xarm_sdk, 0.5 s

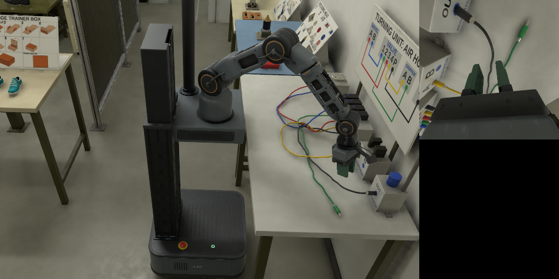R 527 -312 956, 17 -18 -97, -74 -68 0, 28. Base. Camera 38 -1249 1843, 0 77 -63, 100 2 3
arm.set_servo_cartesian([526.9, -312.0, 955.5, -179.8, -14.0, -47.5])
arm.set_gripper_position(249)
base.move(0.0, 0.0, 0.0)

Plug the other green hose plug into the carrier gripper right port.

arm.set_servo_cartesian([496.9, -370.7, 951.3, -180.0, -13.9, -68.0])
